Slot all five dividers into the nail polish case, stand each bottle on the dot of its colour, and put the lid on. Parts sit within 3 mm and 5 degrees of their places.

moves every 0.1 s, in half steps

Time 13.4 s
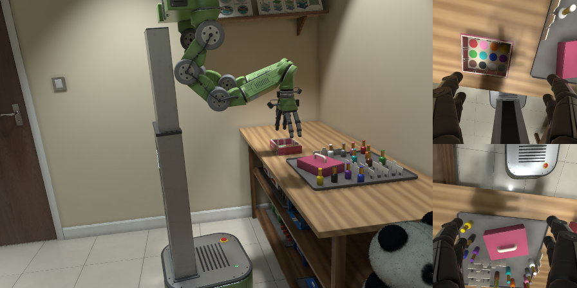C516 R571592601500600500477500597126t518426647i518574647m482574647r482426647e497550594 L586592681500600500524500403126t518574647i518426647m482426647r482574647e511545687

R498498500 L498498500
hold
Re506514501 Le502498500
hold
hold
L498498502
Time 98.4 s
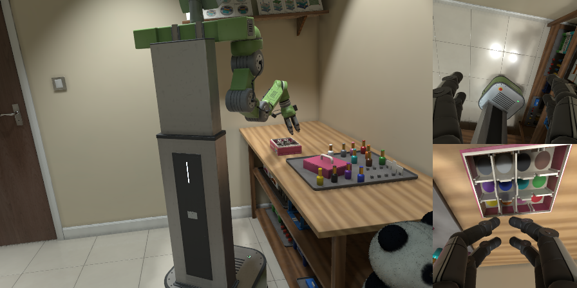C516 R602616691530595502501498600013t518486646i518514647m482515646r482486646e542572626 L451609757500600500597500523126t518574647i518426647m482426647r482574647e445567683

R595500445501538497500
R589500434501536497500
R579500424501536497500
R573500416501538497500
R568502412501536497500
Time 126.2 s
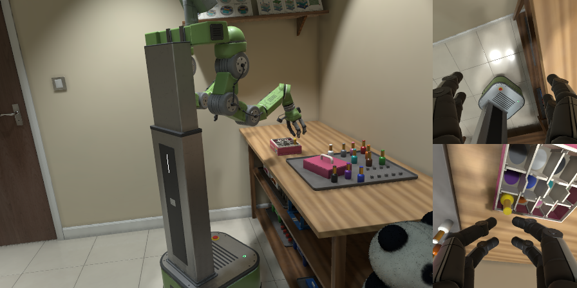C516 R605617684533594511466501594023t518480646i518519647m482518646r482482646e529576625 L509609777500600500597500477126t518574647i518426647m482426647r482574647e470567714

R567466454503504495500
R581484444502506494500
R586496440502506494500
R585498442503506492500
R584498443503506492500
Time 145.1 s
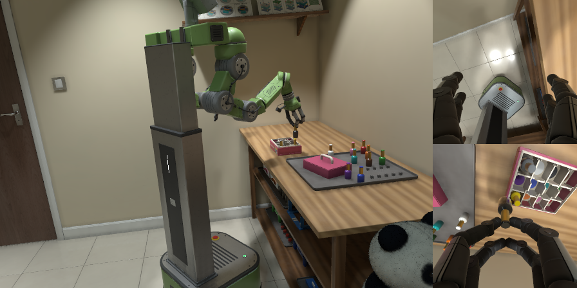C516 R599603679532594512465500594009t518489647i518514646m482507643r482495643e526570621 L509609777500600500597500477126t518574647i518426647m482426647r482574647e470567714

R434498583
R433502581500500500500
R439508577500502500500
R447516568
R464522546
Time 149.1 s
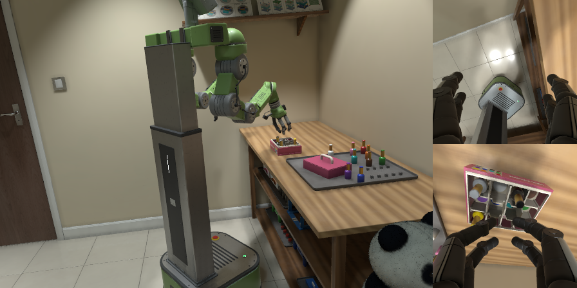C516 R588614696532594512465500594023t518480647i518520646m482519647r482481646e525573627 L509609777500600500597500477126t518574647i518426647m482426647r482574647e470567714

R578486420
R580498417
R580500417498498499500
R579502418
R579500418
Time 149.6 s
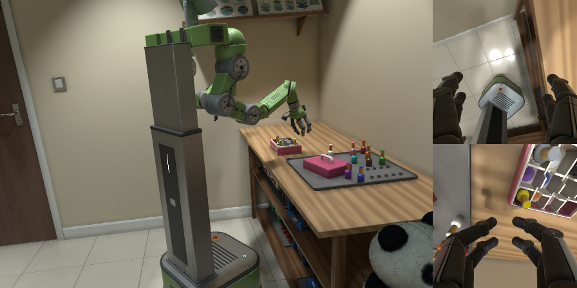C516 R609614675531594513463500593023t518480647i518520646m482519647r482481646e529574622 L509609777500600500597500477126t518574647i518426647m482426647r482574647e470567714

R581498420501498498500
R579500418
R580500417
R580500417498500499500
R579498418498498499500
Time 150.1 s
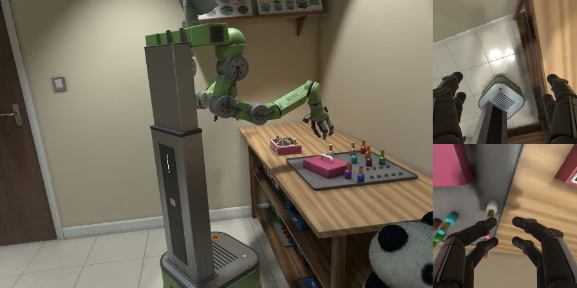C516 R631614653531594514462499592023t518480647i518520646m482519647r482481646e539573620 L509609777500600500597500477126t518574647i518426647m482426647r482574647e470567714

R578498420
R580498421
R581500420499500497500
R576500423499498497500
R569498431
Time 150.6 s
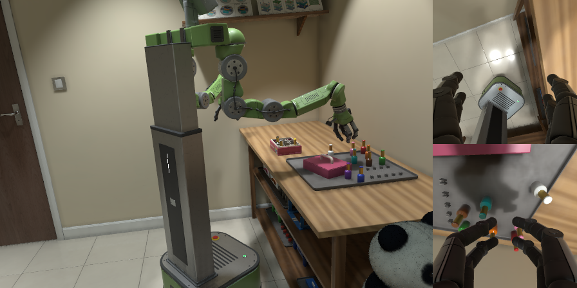C516 R652615632531594514460499592023t518480647i518520646m482519647r482481646e555570615 L509609777500600500597500477126t518574647i518426647m482426647r482574647e470567714

R553498447
R535498463
R517498482
hold
hold
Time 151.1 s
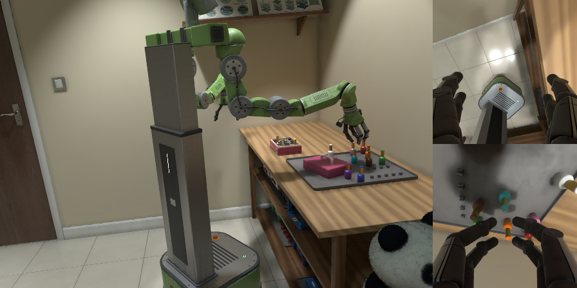C516 R659615625531594514460499592023t518480647i518520646m482519647r482481646e563567613 L509609777500600500597500477126t518574647i518426647m482426647r482574647e470567714

hold
R497498501
hold
R497504501
R497514501
R497528501500498500500
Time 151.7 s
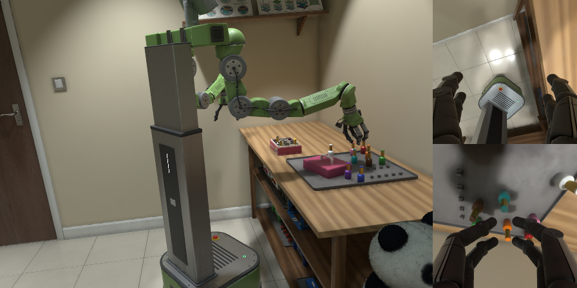C516 R658616625531594514460500592023t518480647i518520646m482519647r482481646e562568613 L509609777500600500597500477126t518574647i518426647m482426647r482574647e470567714

R497536501
R497538501
R498530499
R498518499
hold
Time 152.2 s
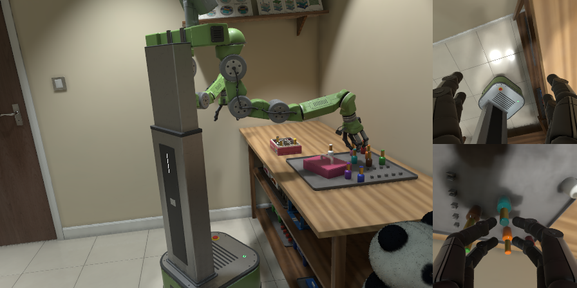C516 R658625626531594514459500591023t518480647i518520646m482519647r482481646e562571613 L509609777500600500597500477126t518574647i518426647m482426647r482574647e470567714

R497500501
hold
hold
R498500499t500506500i500495500m500495500r500505500
R498502499498502499500
Rt500506500m500495500
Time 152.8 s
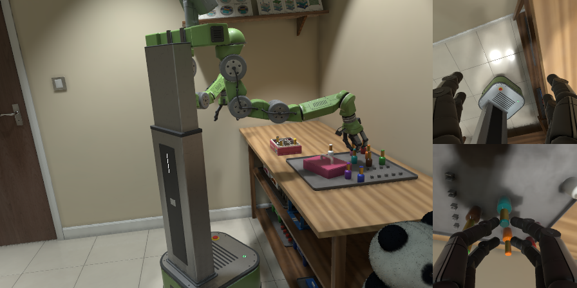C516 R658625626532594513460500592014t518485647i518516646m482516647r482484646e562571613 L509609777500600500597500477126t518574647i518426647m482426647r482574647e470567714

R496502499t500505500i500495500m500495500r500505500
Ri500495500m500495500r500505500
Rt500503499i500496499m500497499r500503499
Rt500507496i500490496m500492496r500508496
Rt500511495i500486493m500489494r500511494
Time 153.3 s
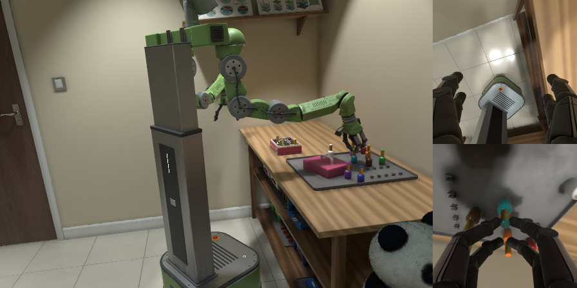C516 R658626626532594513460501592010t518488647i518514647m482508644r482492644e561572613 L509609777500600500597500477126t518574647i518426647m482426647r482574647e470567714

R500496500t500509496i500488495m500491496r500508496
R498476499t500511495i500486493m500492496r500507496
R498450499i500485494r500508497
R498420499500500500500
R494402506i500485494
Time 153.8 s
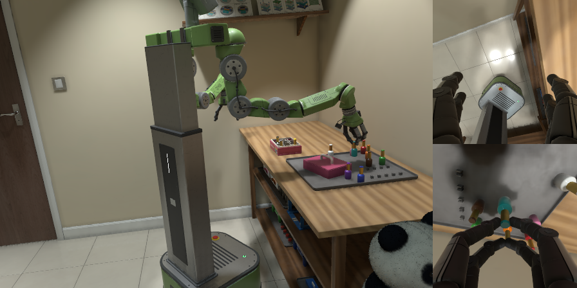C516 R658614625532594513460501592009t518488646i518514646m482506643r482494643e562568613 L509609777500600500597500477126t518574647i518426647m482426647r482574647e470567714

R474412528
R451438554
R434468573
R427486583499502502500
R423496585
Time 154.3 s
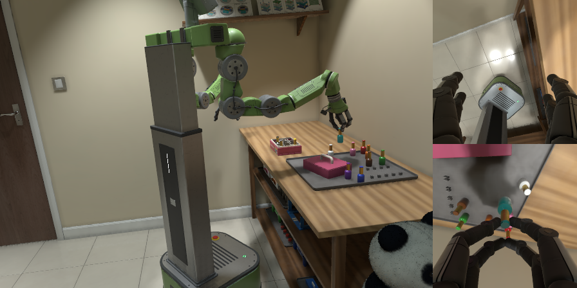C516 R644602642532594512461501592009t518488646i518514646m482506643r482494643e553566618 L509609777500600500597500477126t518574647i518426647m482426647r482574647e470567714

R423500585502502501500
R423500585
R424502584
R423500585501502503500
R424500584
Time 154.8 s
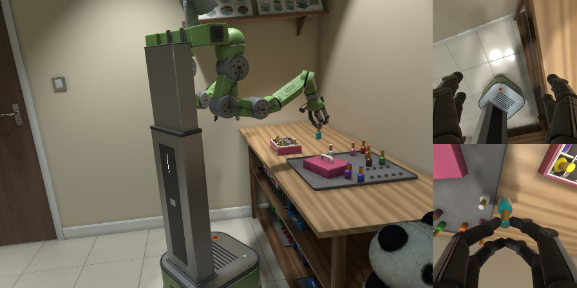C516 R625602664532594512463501593009t518488646i518514646m482506643r482494643e540567623 L509609777500600500597500477126t518574647i518426647m482426647r482574647e470567714

R424500584
R424500584
R425500582502502501500
R425500582
R425500582
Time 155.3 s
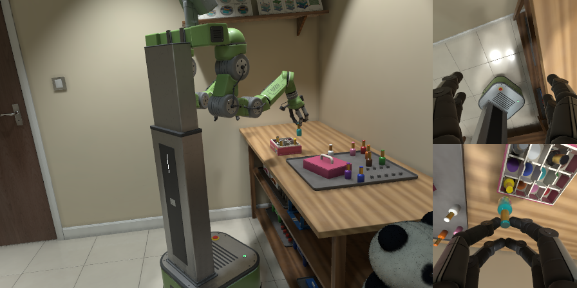C516 R605603687532594512464501593009t518488646i518514646m482506643r482494643e533567627 L509609777500600500597500477126t518574647i518426647m482426647r482574647e470567714

R426500581500502500500
R431508577
R441516566
R460524545
R478526521502500501500
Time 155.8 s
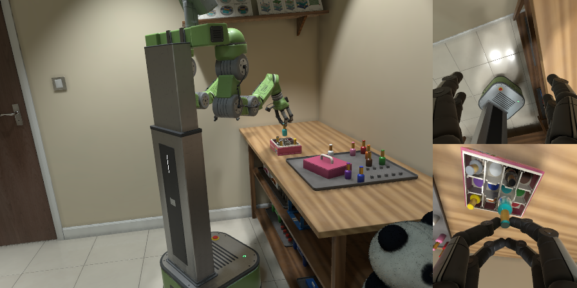C516 R591607704533594511465502594009t518488646i518514646m482506643r482494643e530566634 L509609777500600500597500477126t518574647i518426647m482426647r482574647e470567714

R491516506
hold
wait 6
R499498497
hold
hold
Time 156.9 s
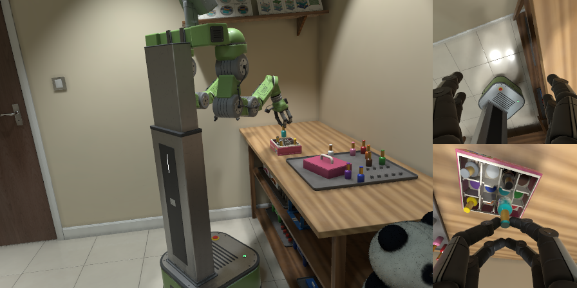C516 R590608704532594511465501594009t518488646i518514646m482506643r482494643e530567634 L509609777500600500597500477126t518574647i518426647m482426647r482574647e470567714

R501520496501500503500
R502540494502500504500
R501558496e501530496 Le502498501
R501562498
R499554497
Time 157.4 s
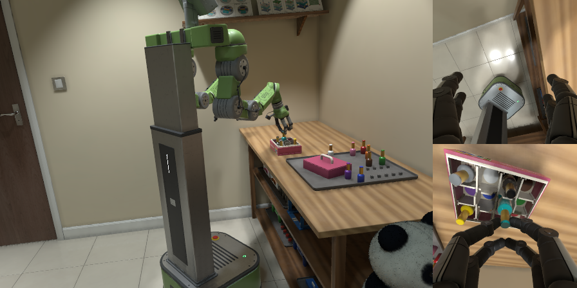C516 R591619704530595512465499594009t518488646i518514646m482506643r482494643e530572633 L509609777500600500597500477126t518574647i518426647m482426647r482574647e470567714

R499540497
R499522497
R498506499
hold
hold
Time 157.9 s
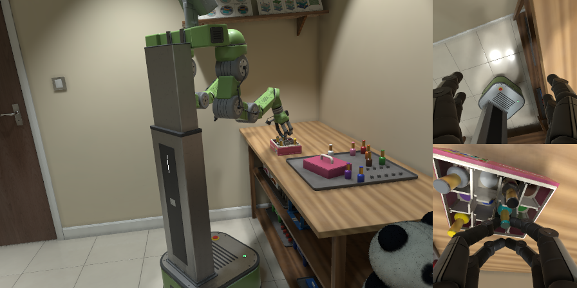C516 R590625704531594512465499594009t518488646i518514646m482506643r482494643e529574632 L509609777500600500597500477126t518574647i518426647m482426647r482574647e470567714

R499502497t500508497i500488495m500494497r500506497
Rt500503499i500496499m500498499r500502499
Rt500499500i500501500m500501500r500499500
Rt500499500i500501500m500501500r500499500
Rt500498500i500502500m500502500r500498500
Rt500498500i500502500m500502500r500498500
Rt500495500i500505500m500506501r500493501
